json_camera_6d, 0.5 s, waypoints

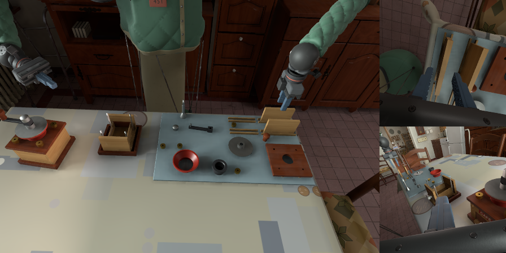R -494 -151 819, 83 54 -15, -52 63 -58, 0. L 365 -89 896, -3 66 75, -2 75 -66, 36. Base. Camera 716, 3 -66 -75
{"right": {"position": [-0.494, -0.151, 0.819], "rotation": [0.222, -0.554, -0.803, -0.516, 0.632, -0.578], "gripper": 0.000}, "left": {"position": [0.365, -0.089, 0.896], "rotation": [0.999, 0.035, 0.007, -0.022, 0.752, -0.659], "gripper": 0.036}, "base": [0.000, 0.000, 0.000]}

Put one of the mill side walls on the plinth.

{"right": {"position": [-0.494, -0.151, 0.820], "rotation": [0.221, -0.559, -0.799, -0.509, 0.633, -0.584], "gripper": 0.000}, "left": {"position": [0.363, -0.064, 0.925], "rotation": [0.999, 0.039, 0.010, -0.023, 0.750, -0.661], "gripper": 0.036}, "base": [0.000, 0.000, 0.000]}
